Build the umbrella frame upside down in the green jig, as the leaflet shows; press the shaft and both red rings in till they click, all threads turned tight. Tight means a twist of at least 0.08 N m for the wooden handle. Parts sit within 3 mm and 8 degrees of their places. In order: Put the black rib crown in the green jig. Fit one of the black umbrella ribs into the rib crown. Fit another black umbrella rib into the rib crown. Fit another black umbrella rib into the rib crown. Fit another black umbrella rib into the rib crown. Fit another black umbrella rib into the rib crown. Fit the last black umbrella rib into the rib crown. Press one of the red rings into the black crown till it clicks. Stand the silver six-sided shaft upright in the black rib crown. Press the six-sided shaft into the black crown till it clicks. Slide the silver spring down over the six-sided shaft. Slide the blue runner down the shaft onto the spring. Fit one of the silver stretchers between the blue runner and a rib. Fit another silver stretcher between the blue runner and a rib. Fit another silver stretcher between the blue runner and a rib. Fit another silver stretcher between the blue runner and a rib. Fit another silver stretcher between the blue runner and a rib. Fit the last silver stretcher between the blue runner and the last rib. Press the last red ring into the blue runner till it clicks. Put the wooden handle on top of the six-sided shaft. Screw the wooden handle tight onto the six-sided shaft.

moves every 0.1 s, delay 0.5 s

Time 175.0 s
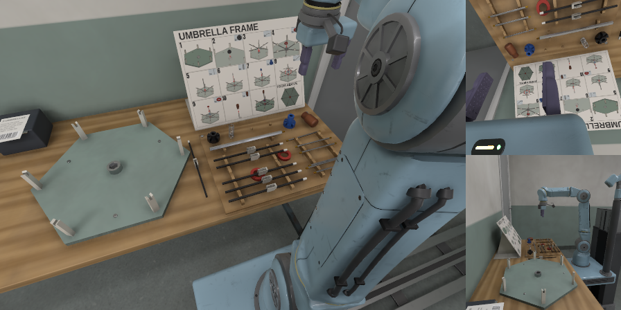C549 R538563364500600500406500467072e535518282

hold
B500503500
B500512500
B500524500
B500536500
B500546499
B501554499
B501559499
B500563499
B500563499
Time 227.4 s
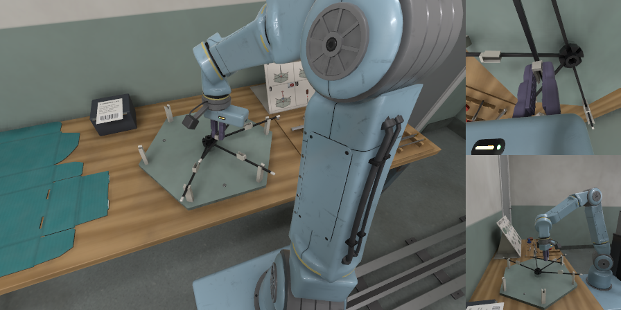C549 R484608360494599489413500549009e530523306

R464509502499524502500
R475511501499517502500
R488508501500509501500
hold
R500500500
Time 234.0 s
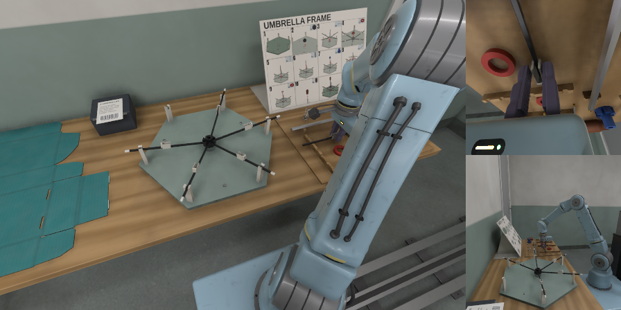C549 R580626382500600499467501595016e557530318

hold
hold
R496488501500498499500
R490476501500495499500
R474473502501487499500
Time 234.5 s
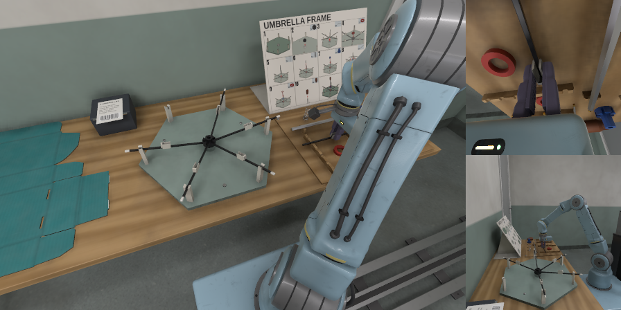C549 R580626382500600499467501594009e557530318

R459478503501479499500e485491485
R450483504501475498500
R449487504501475499500
R446489504501474499500
R446490504502474499500
R447491504502474499500
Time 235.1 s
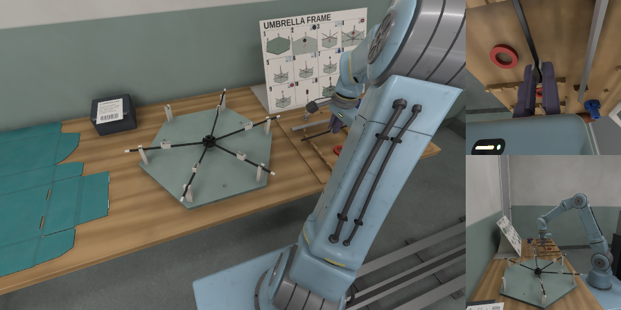C549 R572617382501600500454501589009e552527312

R447492504502474499500
R446494504502474500500
R445496504502473500500
R445498504502473500500
R446499505502473500500e493504511
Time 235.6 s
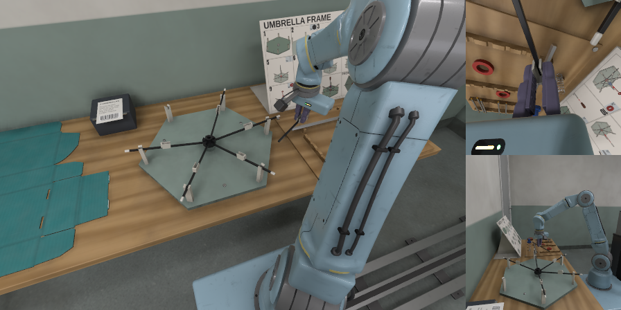C549 R544610384503600504418501557009e543524308

R446499505503474500500e494505514
R445499505503473501500e492506515
R445500504502473501500
R445501504502473501500
R445500504502473501500
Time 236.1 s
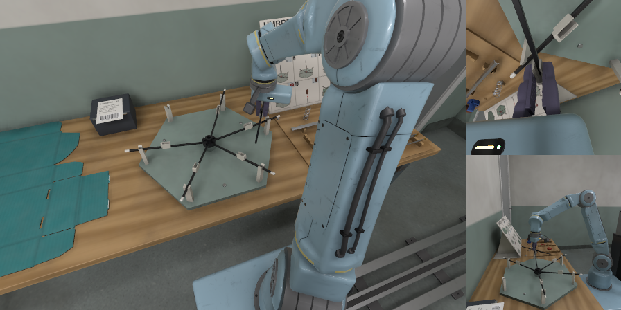C549 R514608386501600508401500511009e537525311

R445501504502473501500
R446504504502474502500
R448506503502475502500
R460509503502481502500
R474511502501488501500
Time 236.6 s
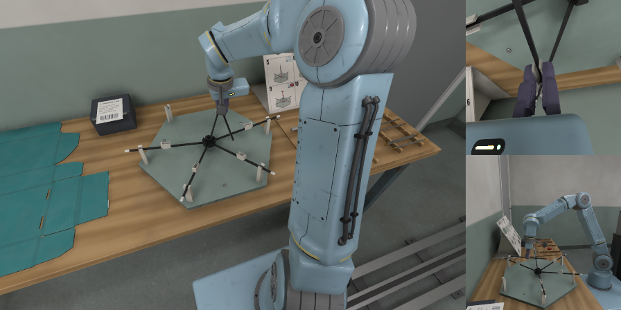C549 R484608388495599512408500461009e531529321

R488508501500494501500
hold
hold
hold
hold
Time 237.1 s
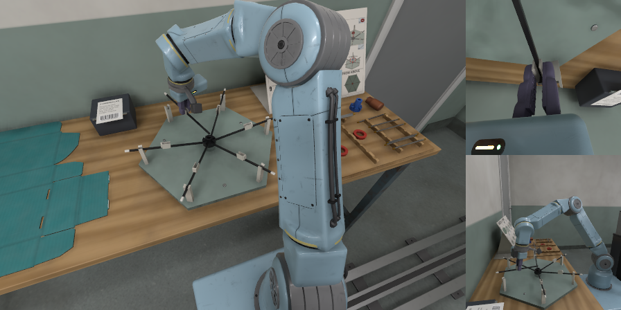C549 R459611390487599511433500426009e523537332

R501500500
hold
R501500500
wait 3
R500502500501500500500
R500505500501500501500
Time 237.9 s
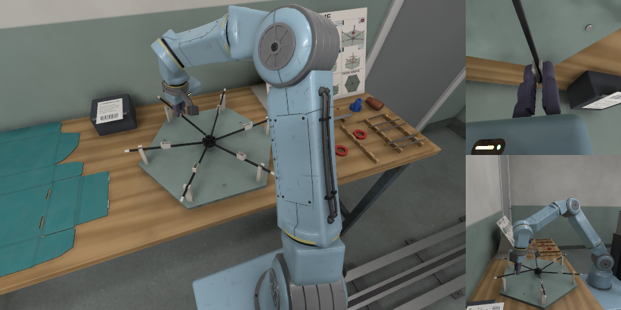C549 R457612390486599510435499424009e523537333

R500509500
R500511501
R499509500
R499505500500500499500
R499502500
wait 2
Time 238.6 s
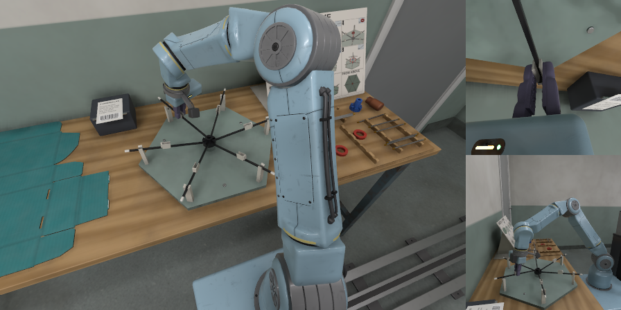C549 R457615390486598511435499424009e523538334

R500500500501500501510
R500500500501500500507e504501501
Re503501502
hold
R500499500500500501500
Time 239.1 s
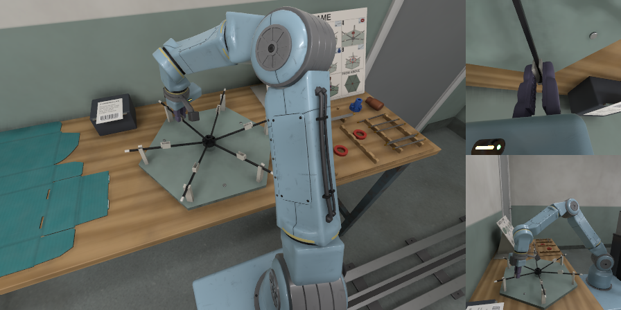C549 R457617390487599511435500424009e522538334

R499498499
R500494497
R504485496500501500500
R513478495500503499500
R528480493499507499500
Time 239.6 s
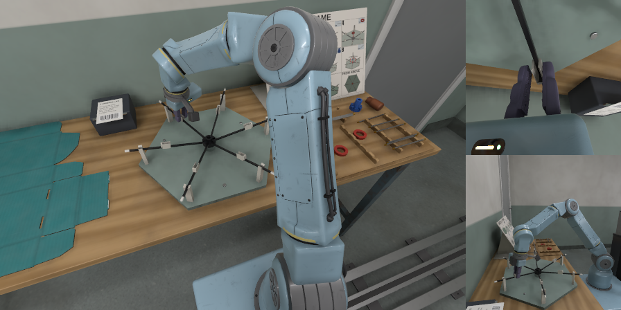C549 R457617390487598512435500424016e523538335

R543486491498510499500
R552493491498512498500
R553498491499513498534
R554500491498514498500
R553500490498513498500
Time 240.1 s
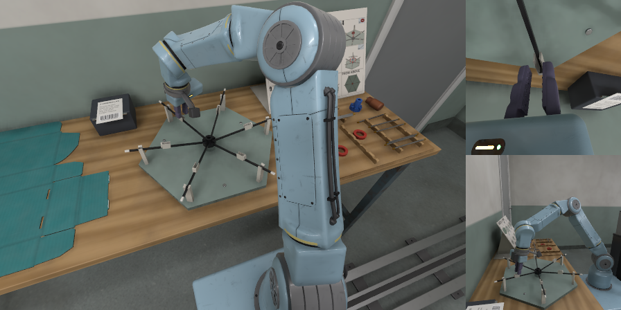C549 R461610388487598512433500426016e527534328

R553502491498513498500
R553502491498514499500
R552502491498514499500
R553502491498513499500
R553504491497513499500
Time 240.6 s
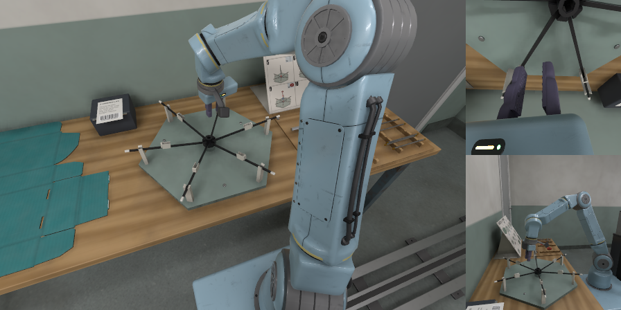C549 R489607383493599511417500444035e536525313

R553505491497513499500
R552505491498513499500
R552505491498513499500
R553506491497514500500e513500496
R552506491497513500500e515501499
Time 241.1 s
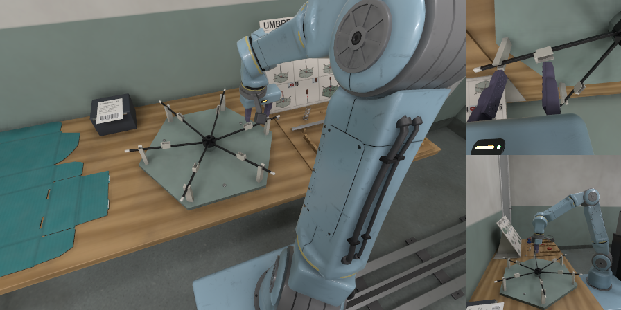C549 R517609379497600509406500467050e541522303

R552507491497513500500
R551507491498513500500
R550510492498513500500
R547513492498512500500
R536515494498509500500
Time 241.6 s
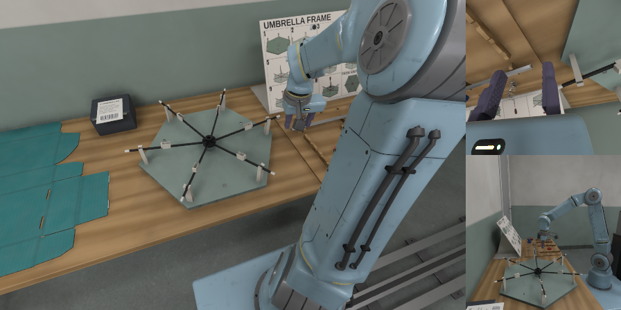C549 R546612374499600505400500491050e546521300

R523514496499506500500
R510508498
R503503499
R500500500
hold
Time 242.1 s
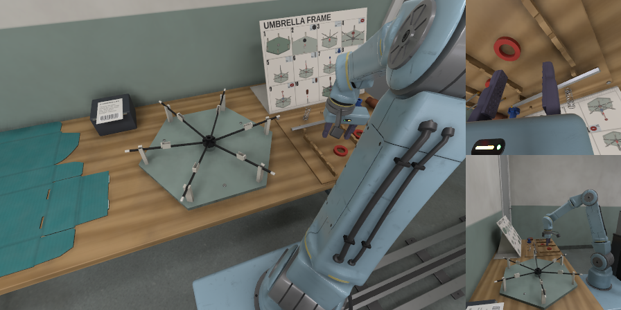C549 R573617370499600501401499515050e555524302

hold
hold
hold
R499500500
hold
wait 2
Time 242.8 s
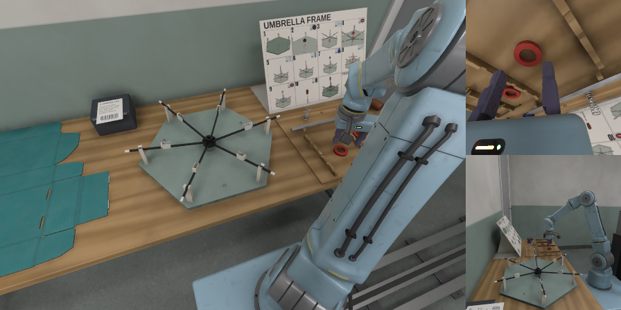C549 R577620369500600500402500518050e556524303

R500510500
R500520500
R500521500
R501514500
R502509500
R503505500
hold
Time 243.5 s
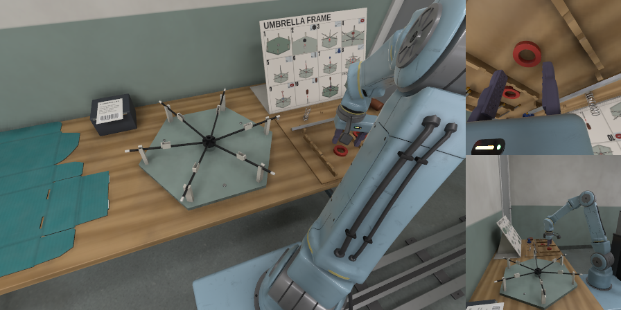C549 R576623369499600500402499518050e557525305

hold
R500500500500500500460
R500500500500500500460
R500500500500500500460
R500500500500500500460
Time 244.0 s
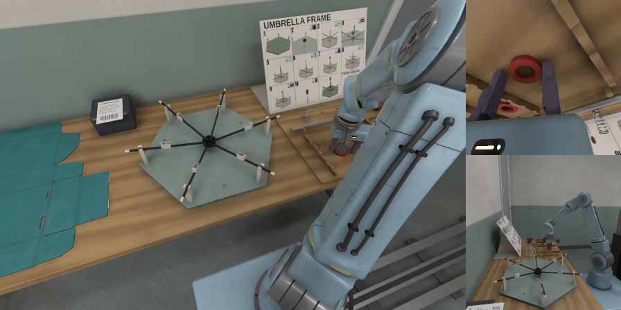C549 R577629369499600500402499518050e559526308

hold
hold
hold
hold
R496488500
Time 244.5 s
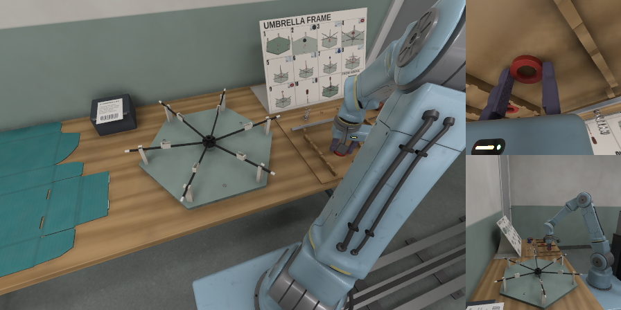C549 R577629369499600500402499518039e559526308

R489476500
R473474501
R457480502
R448487502
R446491502
R445494502
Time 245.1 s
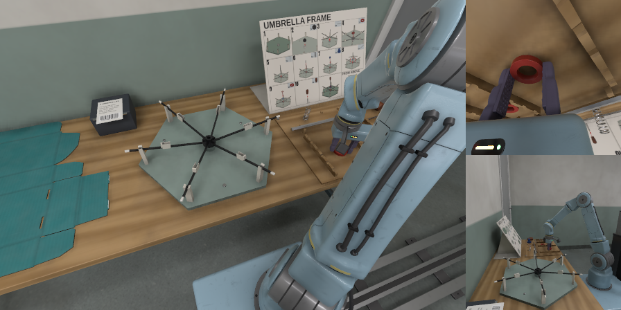C549 R576626369499600500402499518038e557525305

R446495502
R446495502e490500500
R446495502
R446495502
R445495502
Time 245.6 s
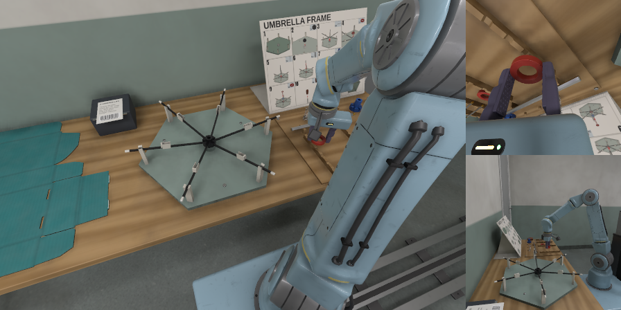C549 R552617370500600500402500518038e545522300

R445495502
R445496502
R445497502
R447497502
R446499502
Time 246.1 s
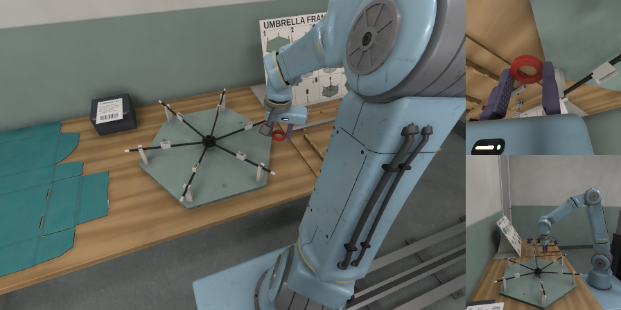C549 R522614370500600500402500518038e539522302

R449502502
R460508502
R474510501
R488507501
hold
